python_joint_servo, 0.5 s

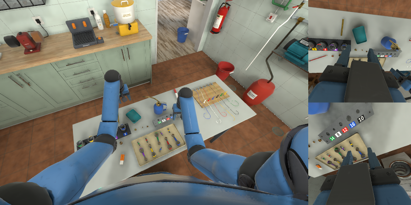R joints 2 13 93 3 -114 1, 484 -215 962, -13 6 -99, -3 -100 -5, 47. L joints -8 28 89 3 -111 22, 601 129 1066, 10 -7 -99, 20 -97 9, 54. Torso joints 810. Base. Camera 102 -7 1725, 57 -6 -82, -11 -99 0
right.servo_j([0.029, 0.230, 1.626, 0.061, -1.990, 0.022])
right.gripper.move(0.047)
left.servo_j([-0.143, 0.494, 1.561, 0.058, -1.942, 0.378])
left.gripper.move(0.054)
torso.move(0.810)
base.move(0.000, 0.000, 0.000)

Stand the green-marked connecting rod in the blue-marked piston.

right.servo_j([-0.190, 0.300, 1.379, 0.151, -1.988, 0.325])
right.gripper.move(0.038)
left.servo_j([-0.033, 0.325, 1.782, 0.091, -1.924, 0.421])
left.gripper.move(0.018)
base.move(0.000, 0.000, -0.001)
